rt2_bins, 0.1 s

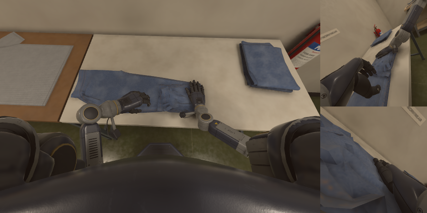R 451 -197 774, 45 1 -89, 89 -1 45, 29, tips 56 104 74, 27 144 97, 4 154 102, -18 145 98, -40 123 85. L 321 79 930, 21 -31 -93, -53 76 -37, 36, tips 15 -21 124, 21 -72 125, 4 -72 125, -12 -72 121, -28 -74 109. Base. Head 0 66. Camera 89 0 1459, 41 0 -91, 0 -100 0

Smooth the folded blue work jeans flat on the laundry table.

0 128 128 135 128 128 128 172 128 128 128 128 128 128 128 128 128 128 128 128 128 128 128 128 128 128 128 128 128 161 128 128 128 128 128 128 128 128 128 128 128 128 128 128 128 128 128 128 128 128
